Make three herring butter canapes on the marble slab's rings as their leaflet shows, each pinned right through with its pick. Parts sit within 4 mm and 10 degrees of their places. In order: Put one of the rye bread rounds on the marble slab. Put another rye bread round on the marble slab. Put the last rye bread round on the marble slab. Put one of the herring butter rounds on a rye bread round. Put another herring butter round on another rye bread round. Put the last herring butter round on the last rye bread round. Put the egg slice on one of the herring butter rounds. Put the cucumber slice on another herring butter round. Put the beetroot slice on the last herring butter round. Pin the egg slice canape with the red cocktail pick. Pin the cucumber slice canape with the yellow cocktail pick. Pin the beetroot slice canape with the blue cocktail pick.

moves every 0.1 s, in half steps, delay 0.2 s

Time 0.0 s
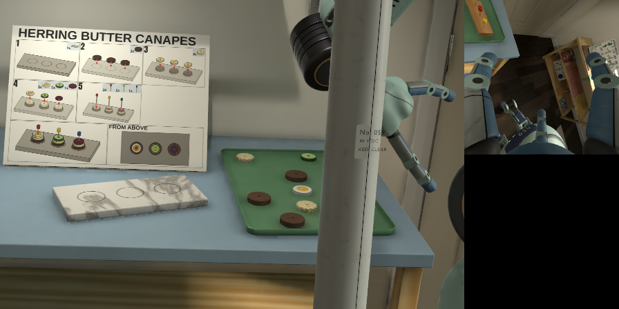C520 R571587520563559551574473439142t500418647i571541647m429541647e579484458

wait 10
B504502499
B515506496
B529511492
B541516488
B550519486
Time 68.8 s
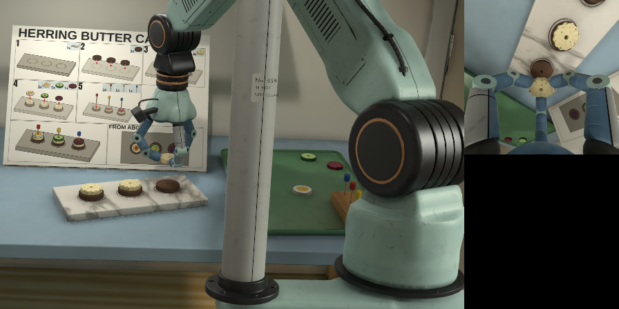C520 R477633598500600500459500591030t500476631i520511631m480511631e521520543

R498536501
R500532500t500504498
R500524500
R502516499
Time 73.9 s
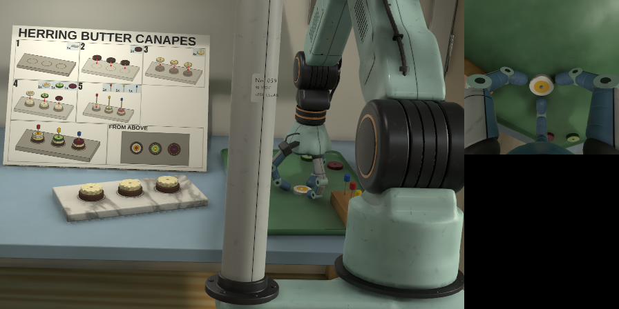C520 R544649613500600500456500590047t500468633i527516632m473515632e552522556

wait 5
Rt500501500i499500500m501500500
Rt500505500i496498500m504498500
hold
Rt500503500i496498500m504498500
Rt500506500i496498500m504498500
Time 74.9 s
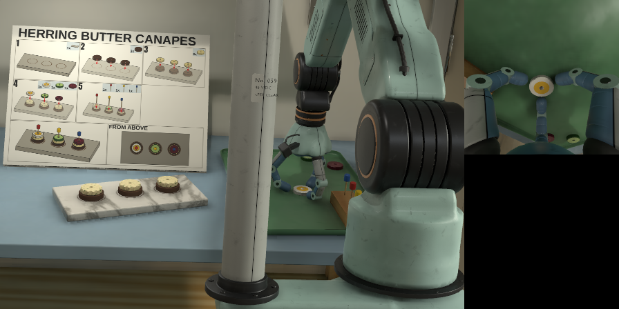C520 R544650613500600500456500590043t500471633i525515632m475515632e552522556

Ri496498500m504498500
Ri496498500m504498500
Rt500499500i499499500m501499500
Rt500500498i497498498m503498498
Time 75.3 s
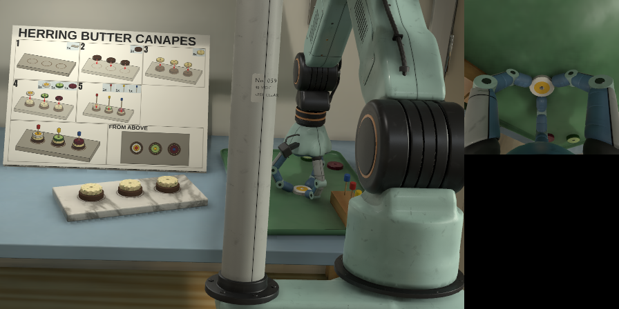C520 R544650613500600500456500590033t500476633i521513633m479513633e552522556

Rt500503497i494496496m506496496
Rt500505497i493496496m507496496
R497490500t500504498m506497497
R497476500i494497497
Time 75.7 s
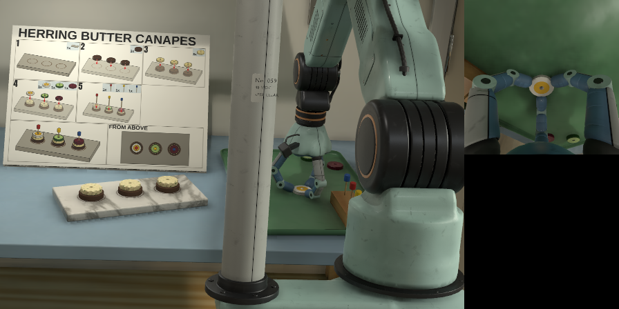C520 R544650613500600500456500590032t500476632i521512632m479512632e552522556

R481464494
R453460488
R427466480
R408476474499498498500
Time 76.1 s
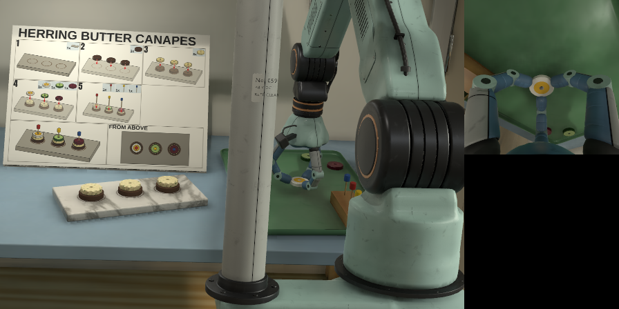C520 R539643612500600500456500590032t500476632i521512632m480511632e550517552

R398484474
R397490472
R398490471
R397490472
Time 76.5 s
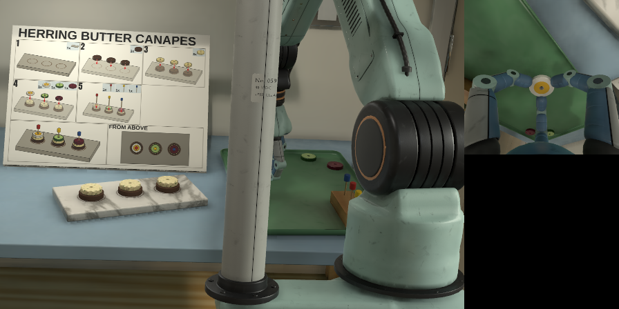C520 R520639606501600500455500589032t500476632i521512632m480511632e543515549

R397492472
R400492473
R398490474500498503500
R397490472
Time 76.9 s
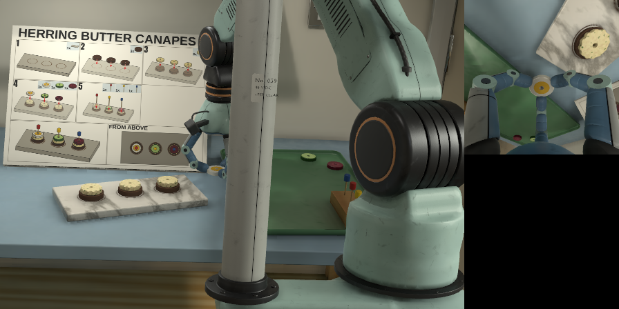C520 R495637598501600500455501589032t500476632i521512632m480511632e529516544

R396490471500498500500
R397490472
R397490472
R397492472
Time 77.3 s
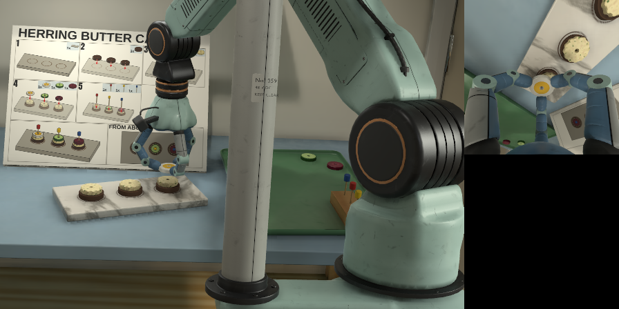C520 R472634592501600500454500589032t500476632i521512632m480511632e519519541

R402492473
R406492475
R424492479500498503500
R444494485i495496497
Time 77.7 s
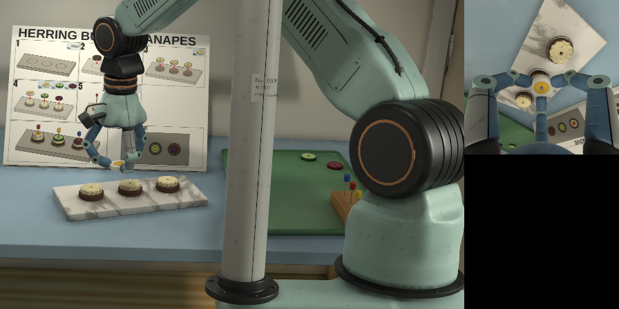C520 R450632586501600500454501589032t500476632i521512632m480511632e508526538

R468498491
R488500497500500500500
hold
hold
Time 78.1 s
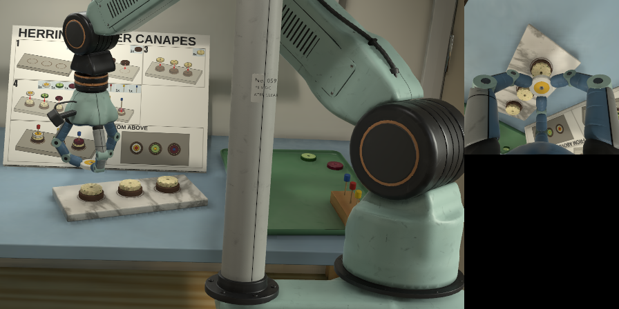C520 R442631583500600500454500589032t500476632i521511632m480511632e504529537

R500502500
R503512500
R503522500
R503530500
R503532500
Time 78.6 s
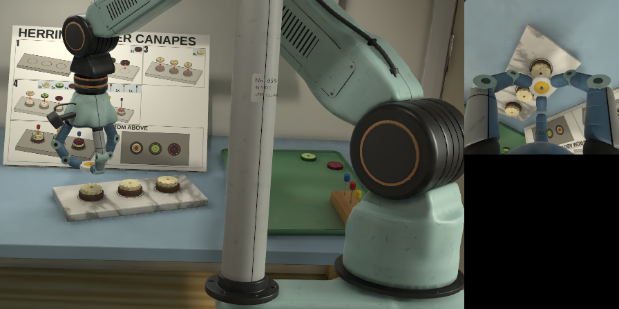C520 R442634583500600500453500589032t500476632i521511632m480511632e503530537

R503528500
R501522502
R500516500
R500510500
